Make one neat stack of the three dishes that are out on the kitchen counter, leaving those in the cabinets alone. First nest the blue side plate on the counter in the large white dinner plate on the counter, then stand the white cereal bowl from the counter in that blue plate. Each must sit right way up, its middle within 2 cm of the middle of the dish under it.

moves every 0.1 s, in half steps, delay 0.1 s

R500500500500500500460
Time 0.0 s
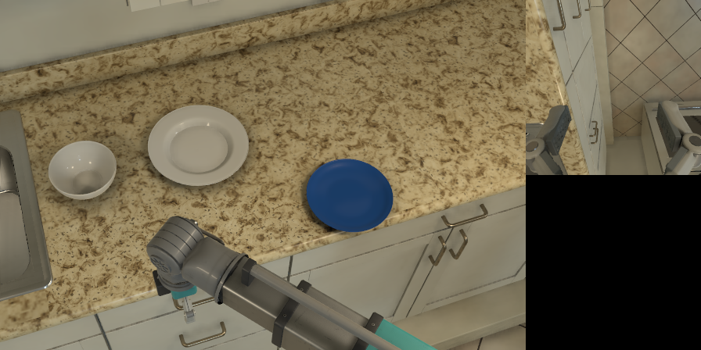C556 R479781371501600500533500406070e500733358

R502500507502502500460
R508500516506506499460
R521498534513510497460
R532498553522516495462
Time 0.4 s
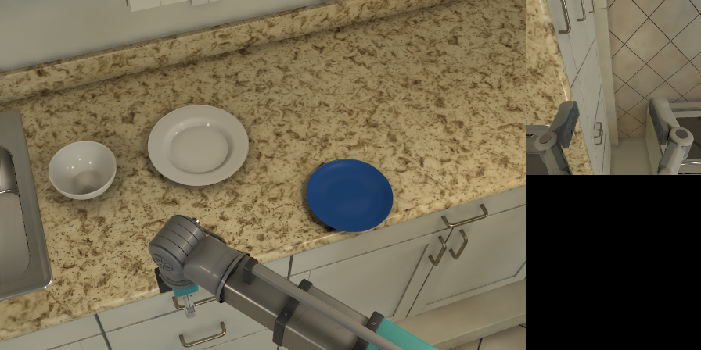C556 R480781373501600503530503405054e500733358

R540494565526520494500
R543492570528522494500
R547488571530522495500
R550486567530522495500
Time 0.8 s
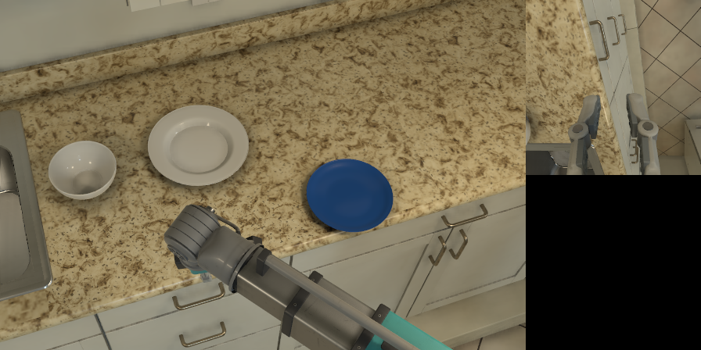C556 R489780387507597521516520403021e505733362

R552482566530522495500
R552480566530522495500
R554478565531522493500
R555476561531522493500
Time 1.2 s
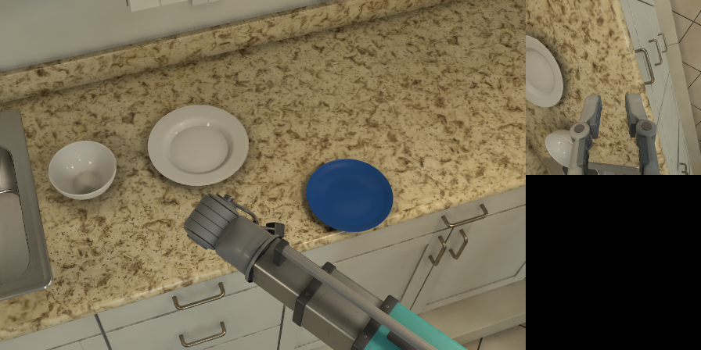C556 R500777401515590540502540409020e511732366

R556474559530522495500
R556472557530522495500
R559470553531522493500
R560468551531522493500
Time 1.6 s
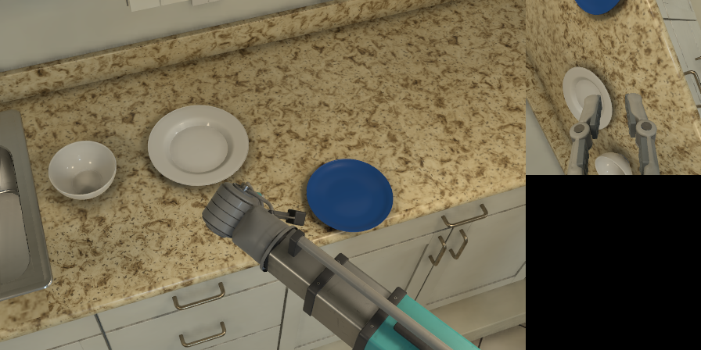C556 R512771414527579555490559420020e517732371

R561466548531524493500
R559464545531524493500
R560462541531522493500
R561462537530522495500
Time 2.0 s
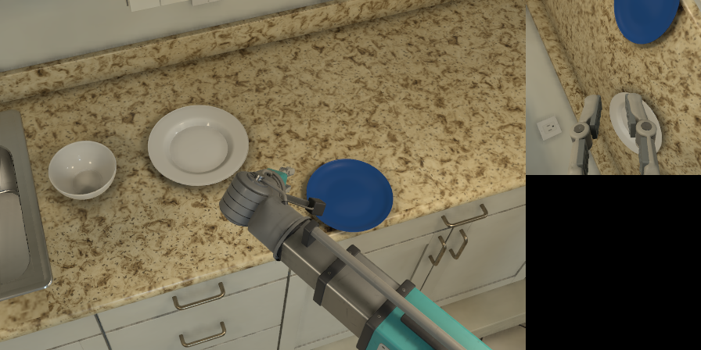C556 R525764424540564565481576437020e523732375

R562460533530522495500
R560460531530522495500
R552464525526520494500
R543470519522516495500
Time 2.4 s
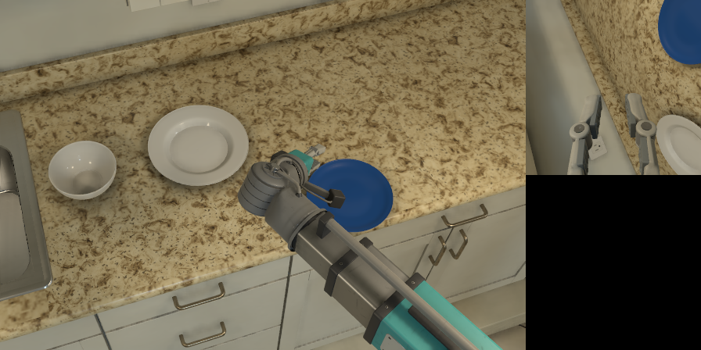C556 R539756431553548570475588459020e529732379

R530478513515512496500
R520486509511508497500
R509492504
hold
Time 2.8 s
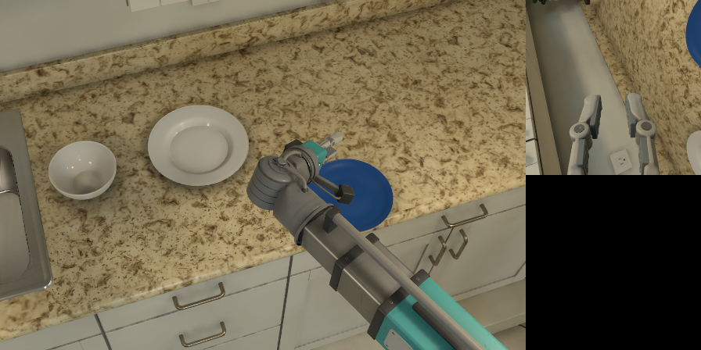C556 R545752434560539570475592470020e531733381

hold
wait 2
R500502500
R500508500e502506500
R500516500e500516500
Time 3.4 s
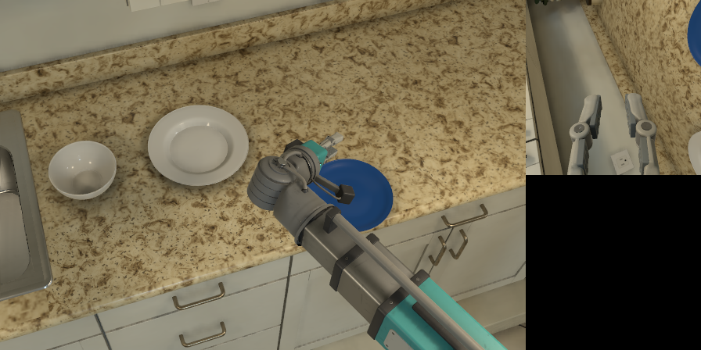C556 R545752434560539570475592470020e532733381

R500526500e500526500
R500534500e500534500
R500542500e500540500
R500550500e502544500
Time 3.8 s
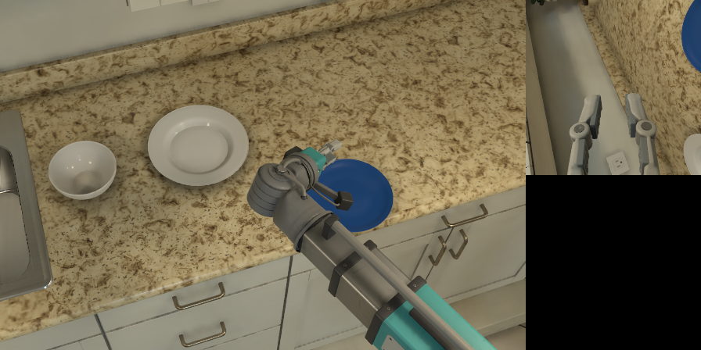C556 R545758434560539570475592470020e532738382

R500556500e501544502
R500556500e501544502
R500554500e502544500
R500550500e500544500
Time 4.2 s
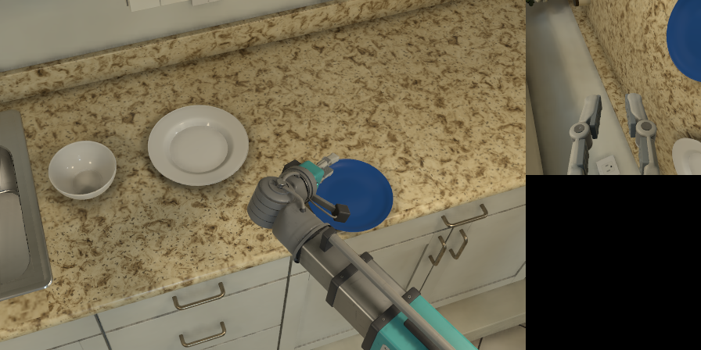C556 R545769434559541569474591469020e532748382

R500552500e500544500
R500552500e500544500
R500550500e500544500
R500550500e500544500
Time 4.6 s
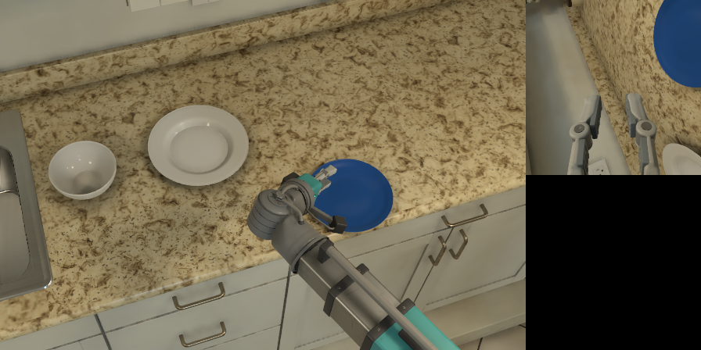C556 R545779434559541569474591469020e532758382

R500550498e500544500
R500552498e500544500
R500550500e500544500
R500550500e500544502
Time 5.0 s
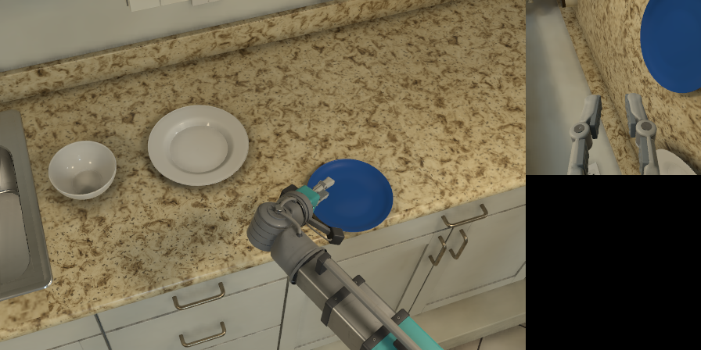C556 R545789434559541569474591469020e532768382

R500550500e500544500
R500550500e500544500
R500552500e500544502
R500550500e500544500
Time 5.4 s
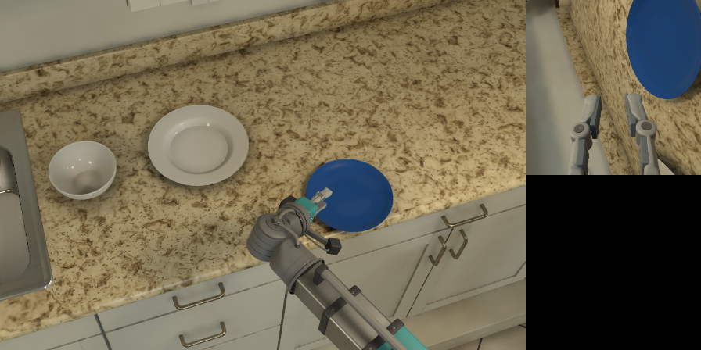C556 R545799434559541569474591469020e532778382

R500550500e500544500
R498550500e500544500
R498550500e500544500
R500552500e500544500
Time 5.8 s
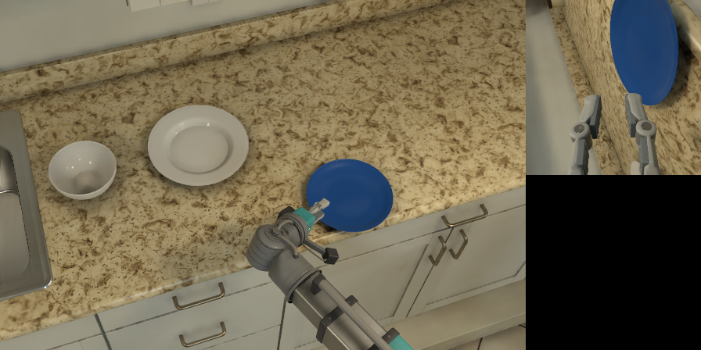C556 R545809434559541569474591469020e532788382

R500550500e502544500
R500548500e500544500
R500544500e500544500
R500536500e499540498
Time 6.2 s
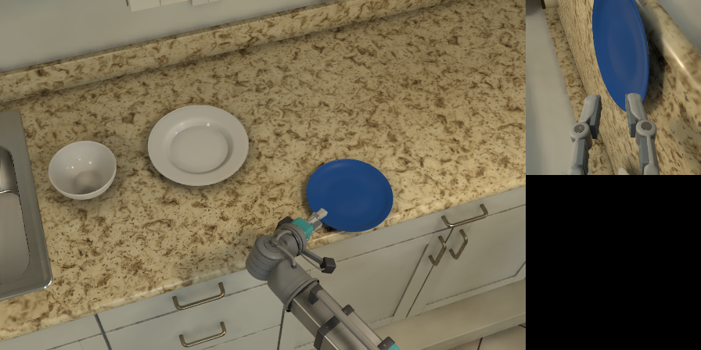C556 R545819434560540570474592469020e532798382

R500524500e498528500
R500514500e500514500
hold
hold
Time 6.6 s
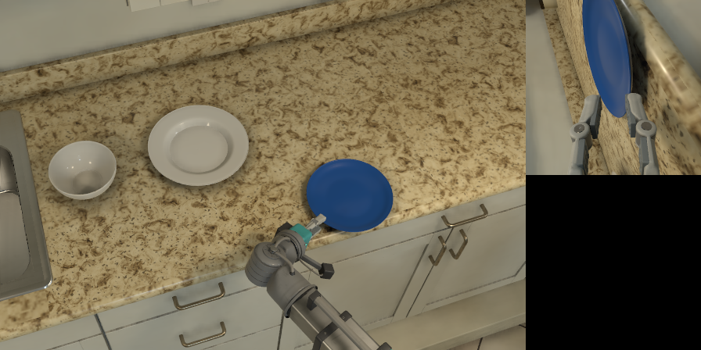C556 R545824434560539570475592470020e532804381

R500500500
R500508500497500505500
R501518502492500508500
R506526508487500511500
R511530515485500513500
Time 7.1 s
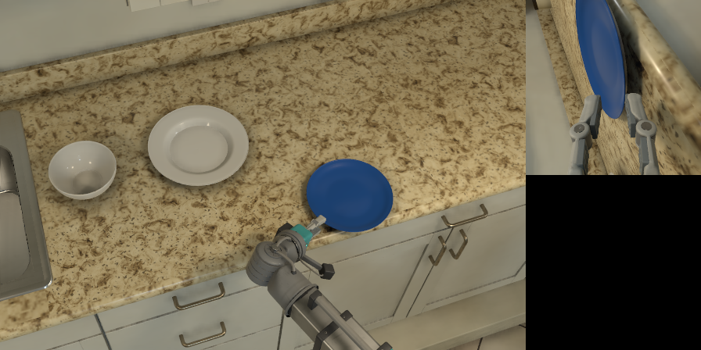C556 R545825434559543569472590468020e532804382

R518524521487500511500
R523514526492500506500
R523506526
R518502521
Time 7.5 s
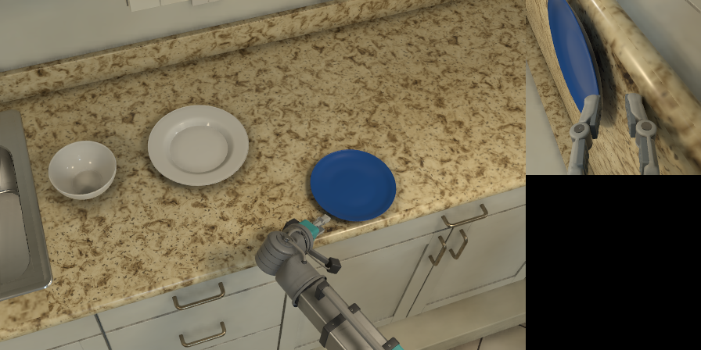C556 R548830438555553565466585460020e537804388

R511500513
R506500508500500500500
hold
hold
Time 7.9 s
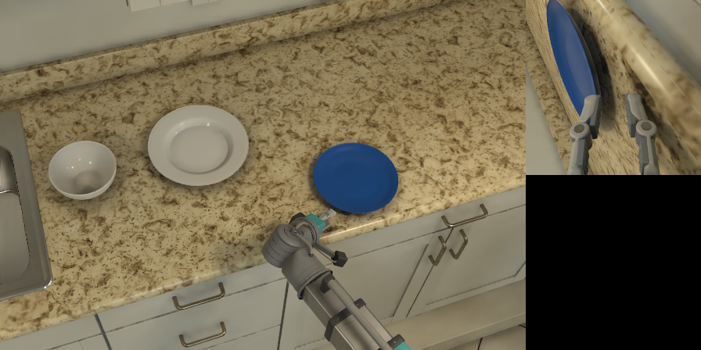C556 R551831442555553564465585459020e539804391

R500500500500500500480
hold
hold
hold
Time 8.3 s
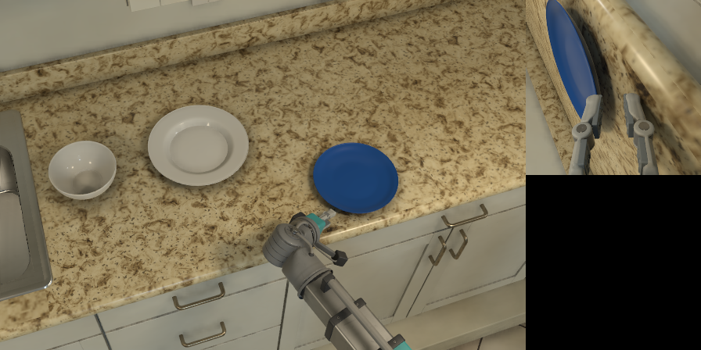C556 R551831442555554564465584459015e539804391

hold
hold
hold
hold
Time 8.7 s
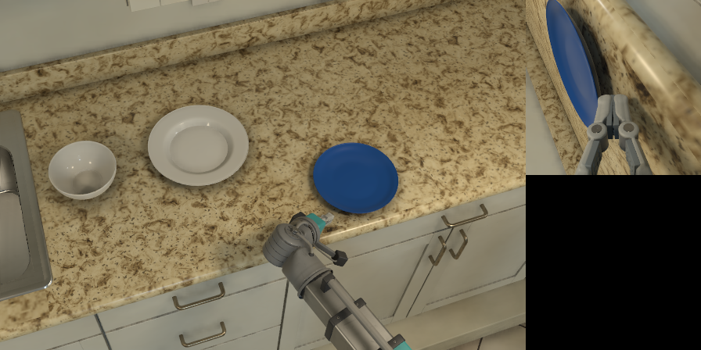C556 R551831442555554564465584459000e539804391

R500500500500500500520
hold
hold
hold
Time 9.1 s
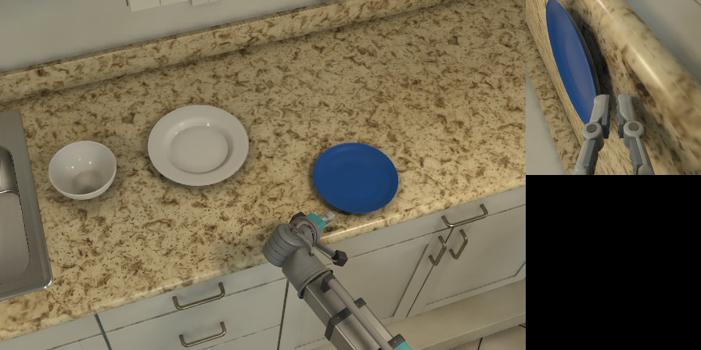C556 R551831442555554564465584459008e539804391

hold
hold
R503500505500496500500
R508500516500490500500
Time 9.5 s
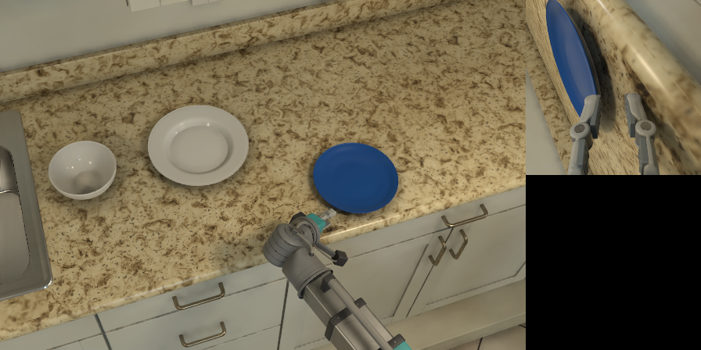C556 R551831442555554564465584459020e539804391

R515500524500486500500
R514500526500486500500
R514498526500490500500
R516500527500494500500
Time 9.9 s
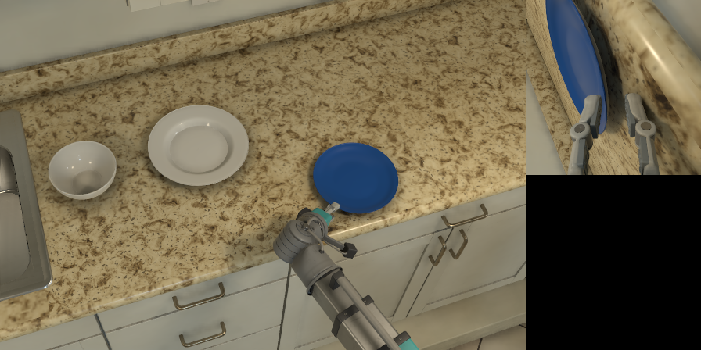C556 R554831447549554569469584456020e543804392

R515500522500496500500
R514498520
R509498514
R506500510
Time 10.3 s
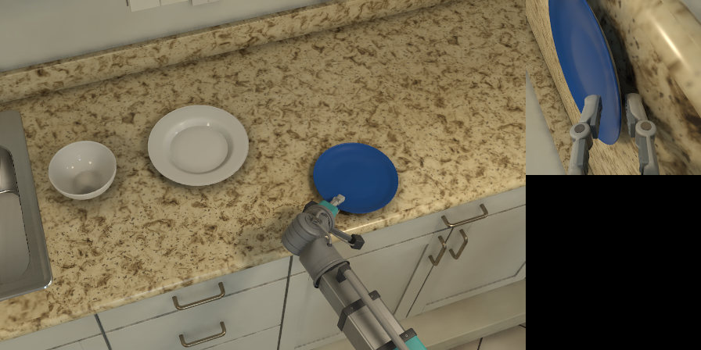C556 R557831452547554570470584455020e547804396

R503500505
hold
R500498502500500500480
hold
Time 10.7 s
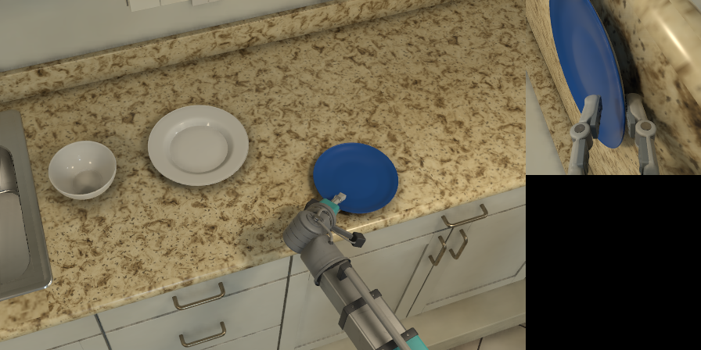C556 R558831452547554570470584455020e548804397

R500500500
hold
hold
hold
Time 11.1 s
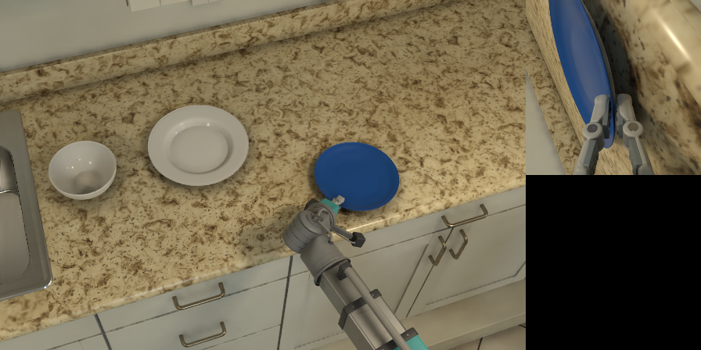C556 R558831452547554570470584455004e548805397

hold
hold
R500494500
R500482500e500482500
R500464500e500468500
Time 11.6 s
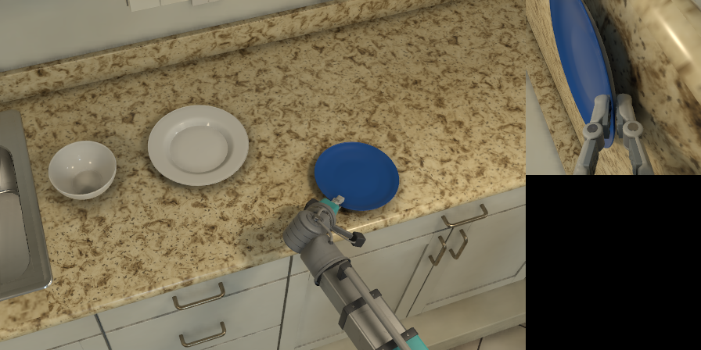C556 R558830452547554570470584455004e548804397

R500450498e500456498
R500444498e499454496
R500444500e499456496
R500454500502500499500e500456498
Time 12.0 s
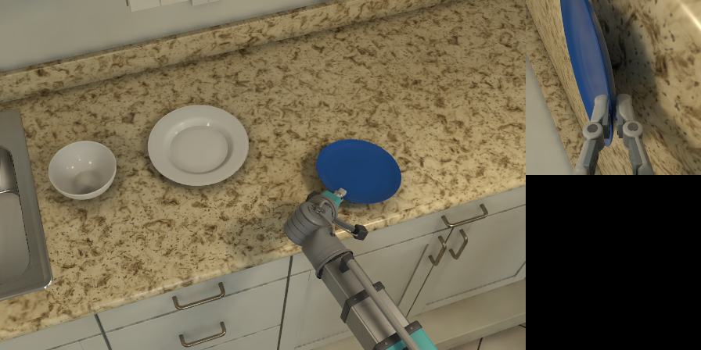C556 R558822452547554570470584455004e548796397

R500470500e500472498
Re500490498
hold
hold
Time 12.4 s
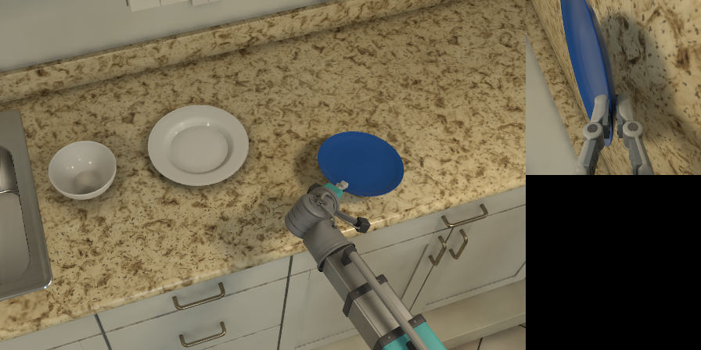C556 R558816452547554570470584455004e548790398

hold
R485494503502494499500
R468492507505490497500
R441490513507482496500
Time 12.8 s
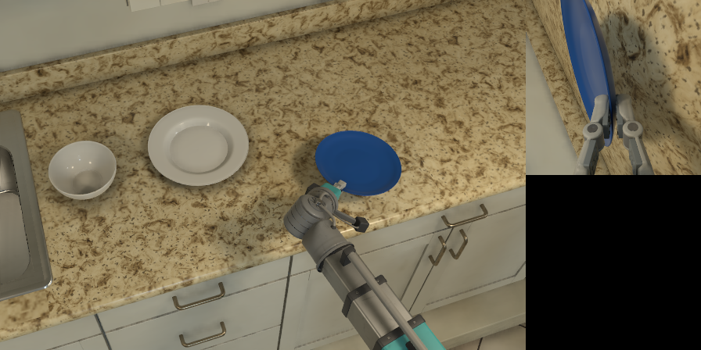C556 R556816453545553572472585455004e547790397

R419488520507474496500
R404488524507470498500
R399488525505470497500
R400490523505470497500
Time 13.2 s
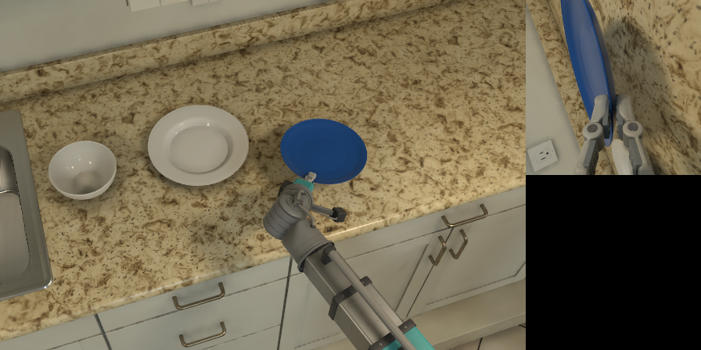C556 R538814458531550581482587454004e538790398

R400494523504468499500
R400494523502468500500
R399496525502468500500
R399498525502468500500
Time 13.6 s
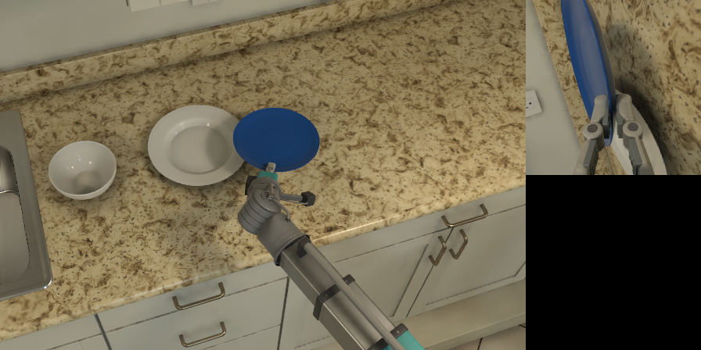C556 R516813463512549586494587451004e527790401

R400500523500468500500
R402502522498470500500
R407502521498472500500
R419502520498476500500
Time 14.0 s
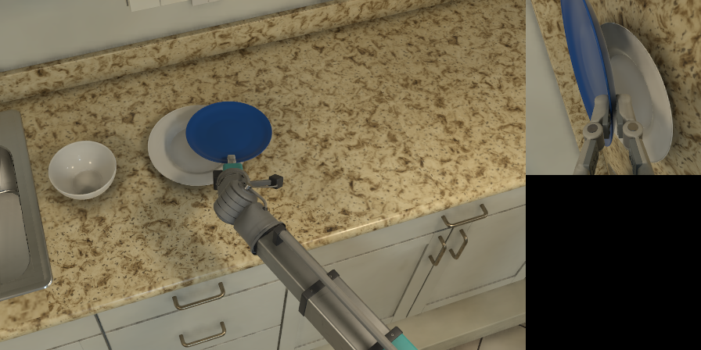C556 R494814468492551586506586449004e516789407

R437502516498480500500
R459500509500486500500
R476498505502492500500
R489496502502496500500
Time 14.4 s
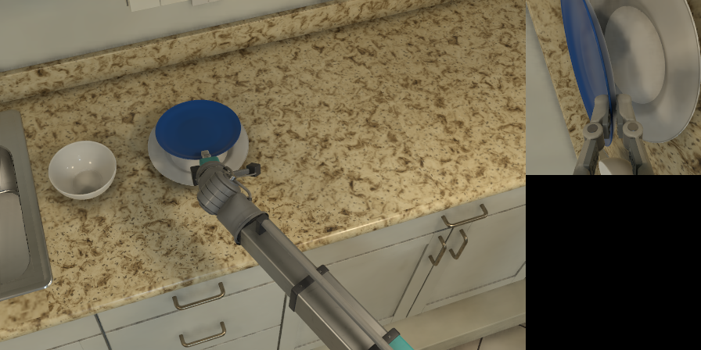C556 R482816471481553583513585449004e508790412

R498498500501498502500
hold
hold
R502504500498500500500
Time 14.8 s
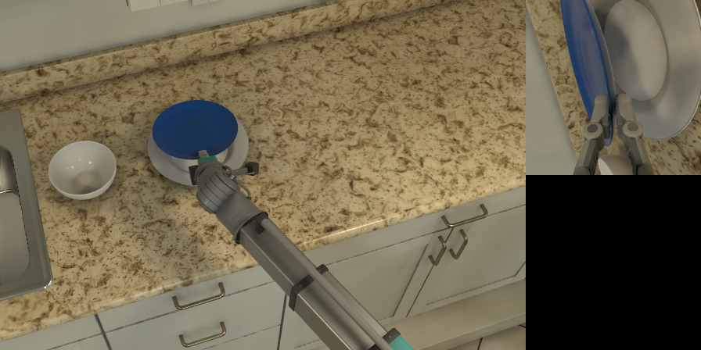C556 R481816471479553582513585448004e507790413

R504512499492500498500
R506524499484500496500
R504530499479500495500
R502530499477500494500
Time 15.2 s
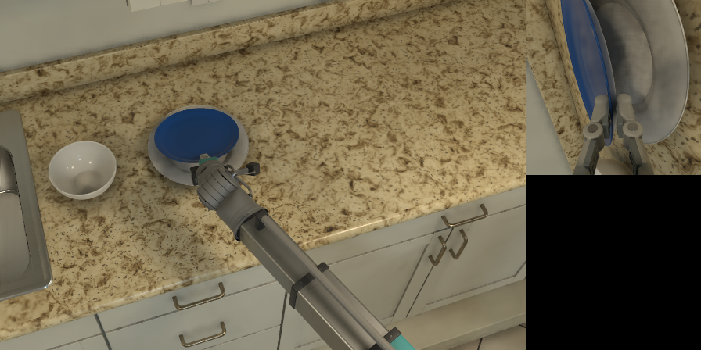C556 R482820471481562576515579440004e508790415

R502526499479500495500
R500520500484502496500
R500514500488502497512
R500508500492500498500
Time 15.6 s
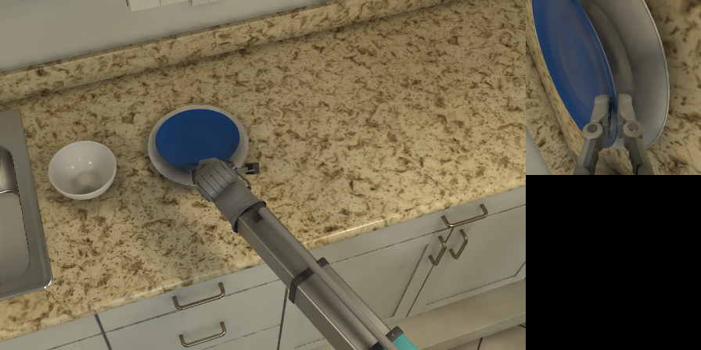C556 R482824471483571568517570431004e506790419

R500506500
hold
hold
hold
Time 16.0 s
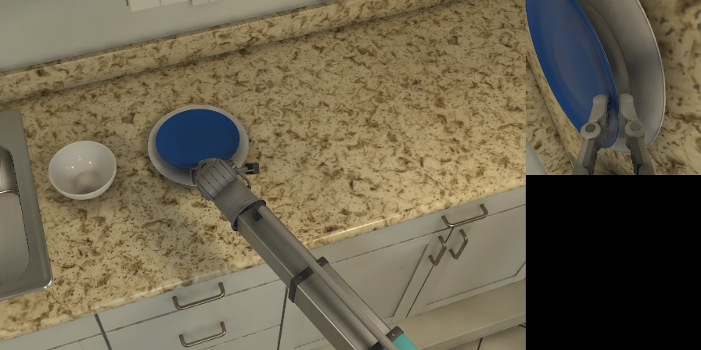C556 R482825471483573566518568429009e506790420

hold
hold
R501498494
R511494464504500501500
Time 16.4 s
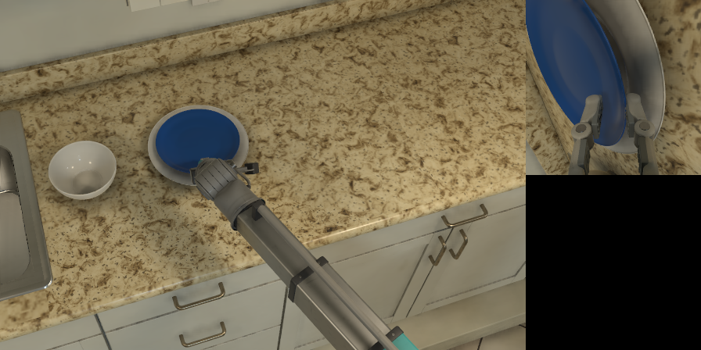C556 R482825471483573566518568429018e506790420

R519488430508500502500
R520482425512500503500
R514482442514500503500
R505488470
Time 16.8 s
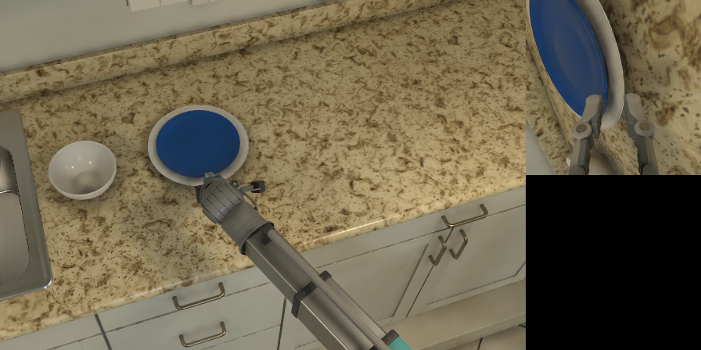C556 R486823458482568571517573434018e510790407

R502494490504500501500
hold
hold
hold
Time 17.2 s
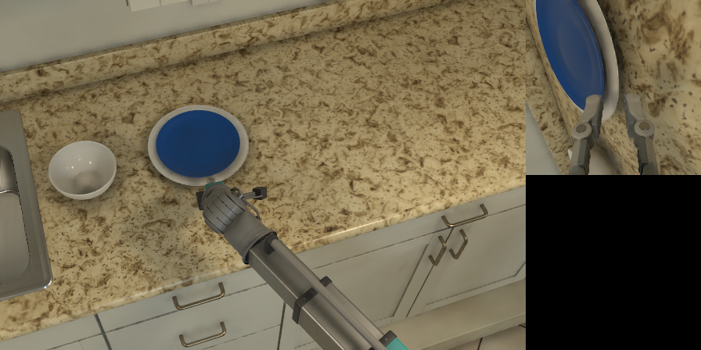C556 R486822455482566573516575436018e512789402

R500490500e500490502
R500474500e500472502
R500456500e500460500
R500450500e500456498
R500450500e500454498
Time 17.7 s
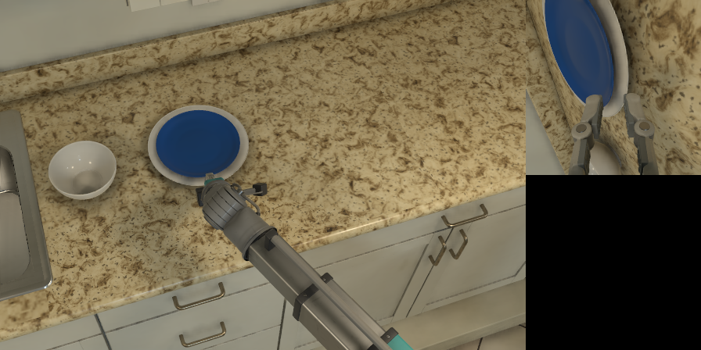C556 R486817456482566573516575436018e512785402

R500458500e500458502
R500476500e500474502
hold
hold
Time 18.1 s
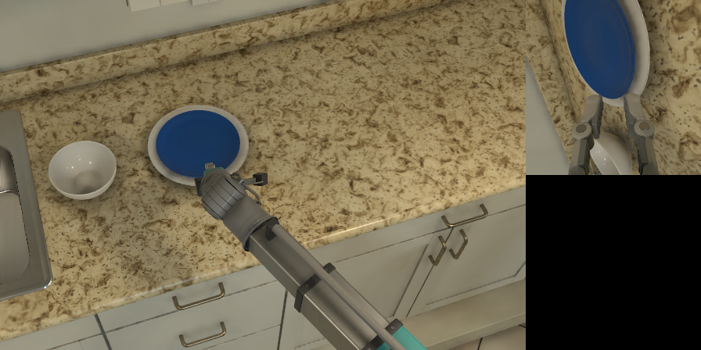C556 R486808455482566573516575436018e512776402

R486500497500496500512
R470498495500490500500
R445498491500482500500
R423498486500474500500
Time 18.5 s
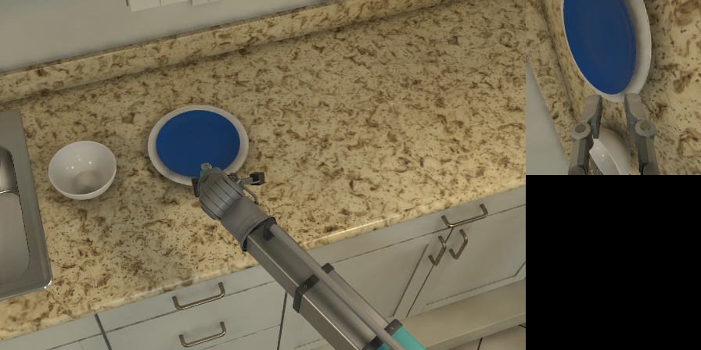C556 R483809455479566572519575437021e510776402

R410498482502470500500
R408496482501468502500
R406498481500468502500
R406498481500468500500
